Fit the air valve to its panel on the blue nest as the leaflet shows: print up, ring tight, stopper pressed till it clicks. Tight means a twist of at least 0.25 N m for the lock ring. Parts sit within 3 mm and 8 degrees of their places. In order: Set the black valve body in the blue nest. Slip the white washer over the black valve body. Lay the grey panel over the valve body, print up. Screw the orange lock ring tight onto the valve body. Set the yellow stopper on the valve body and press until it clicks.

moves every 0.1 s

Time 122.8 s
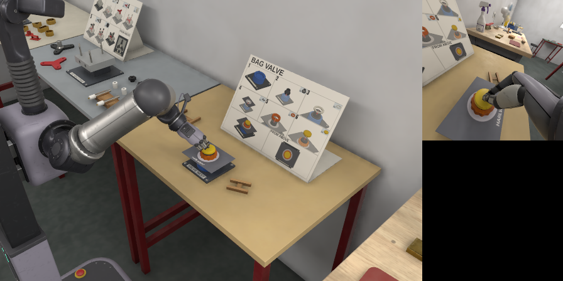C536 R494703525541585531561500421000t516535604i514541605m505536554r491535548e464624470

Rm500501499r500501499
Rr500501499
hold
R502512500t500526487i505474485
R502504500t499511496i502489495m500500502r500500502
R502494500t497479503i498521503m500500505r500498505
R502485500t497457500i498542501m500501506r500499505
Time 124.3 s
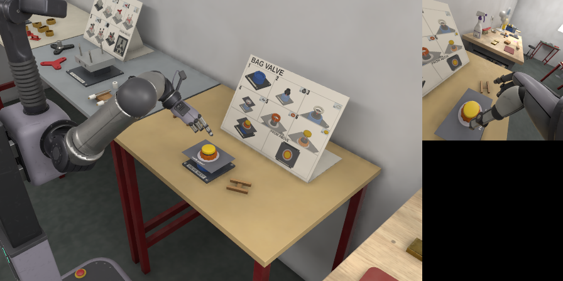C536 R490681522538587530561500421062t513489603i513589604m505537562r491533556e456617458

hold
hold
hold
hold
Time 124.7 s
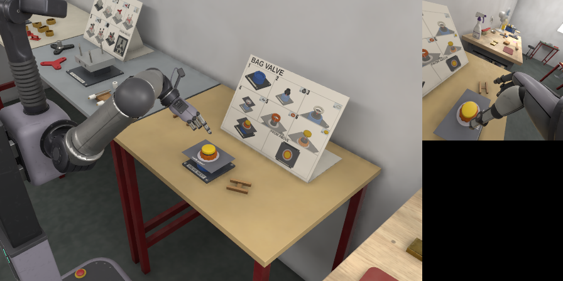C536 R489679521538588529561500421061t513489603i513589604m505537562r491533556e455616457

hold
hold
hold
hold
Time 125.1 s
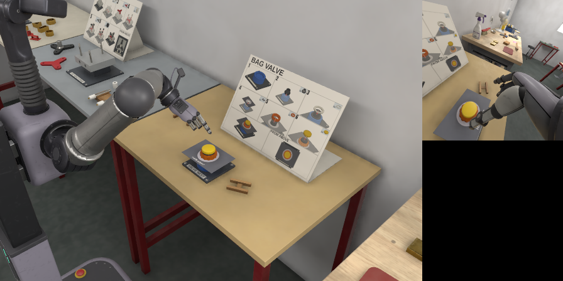C536 R489679521538588529561500421061t513489603i513589604m505537562r491533556e455616457

hold
hold
hold
hold
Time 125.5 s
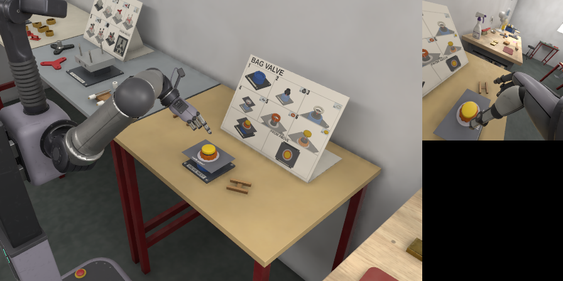C536 R489679521538588529561500421061t513489603i513589604m505537562r491533556e455616457

done
